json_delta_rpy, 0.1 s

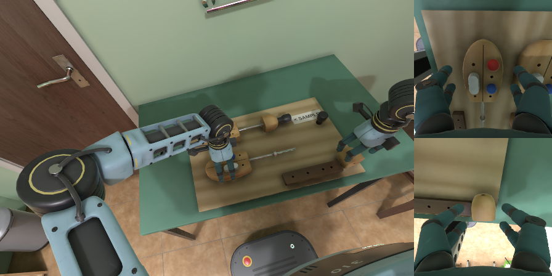R 333 -294 89, 0 1 -100, 1 -100 -1, 63, tips 19 -40 131, 19 40 131, -19 39 131, -19 -39 131. L 437 102 81, 0 0 -100, 100 -7 0, 104, tips 19 60 131, 19 -60 131, -19 -60 131, -19 60 131. Base. Camera 166 136 677, 53 -1 -85, -27 -95 -15

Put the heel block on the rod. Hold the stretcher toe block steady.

{"right": {"position": {"x": 0.0, "y": 0.1, "z": -9.3}, "grip": 0.57}, "left": {"position": {"x": 0.2, "y": 0.3, "z": -8.9}}}
